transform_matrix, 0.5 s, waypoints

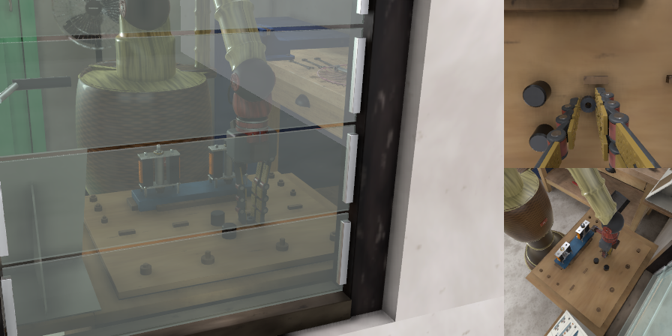R 644 15 37, 0 0 -100, 3 100 0, 19. Base. Camera 1772 -566 596, -83 43 -34, 45 89 2
matrix: -0.999 0.033 -0.003 0.644 0.033 0.999 0.003 0.015 0.003 0.003 -1.000 0.037; gripper: 0.019
base: 0.000 0.000 0.000

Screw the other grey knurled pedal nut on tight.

matrix: -0.873 -0.488 0.003 0.522 -0.488 0.873 -0.004 -0.080 -0.001 -0.005 -1.000 0.159; gripper: 0.000
